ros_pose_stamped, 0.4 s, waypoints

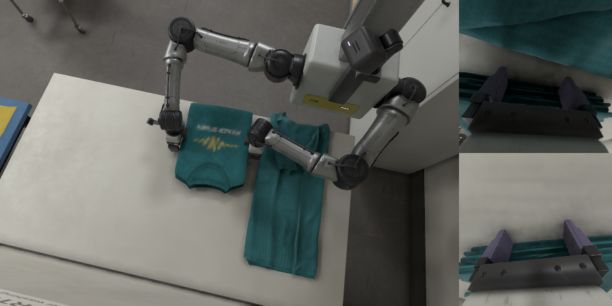R 330 -566 20, 0 0 -100, -99 -11 0, 92. L 296 -244 35, 0 0 -100, 99 11 0, 93. Base. Camera 733 -280 1138, -33 -5 -94, -25 97 3
right_pose: {position: {x: 0.3299, y: -0.5660, z: 0.0203}, orientation: {x: 0.745, y: -0.667, z: 0.002, w: 0.001}}
right_gripper: {position: 0.0923}
left_pose: {position: {x: 0.2963, y: -0.2443, z: 0.0348}, orientation: {x: 0.667, y: 0.745, z: -0.001, w: 0.000}}
left_gripper: {position: 0.0928}
base: {forward: 0.0000, left: 0.0000, turn_left: 0.000}

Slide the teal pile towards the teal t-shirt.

right_pose: {position: {x: 0.3289, y: -0.5606, z: 0.0193}, orientation: {x: 0.745, y: -0.667, z: 0.001, w: 0.001}}
left_pose: {position: {x: 0.2961, y: -0.2442, z: 0.0346}, orientation: {x: 0.668, y: 0.745, z: -0.001, w: 0.000}}
